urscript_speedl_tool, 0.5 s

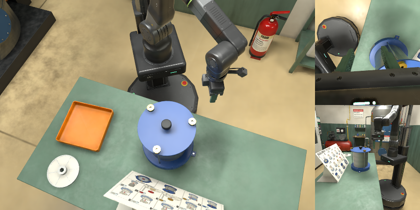R 158 883 497, 0 100 1, 3 1 -100, 58. Base. Camera 1170, -5 89 45, 100 6 0

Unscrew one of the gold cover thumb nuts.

speedl(in_tool([-0.139, 0.194, -0.024, 0.00, 0.01, 1.58]), a=5)
rq_move(146)
set_base([0.000, 0.000, 0.000])
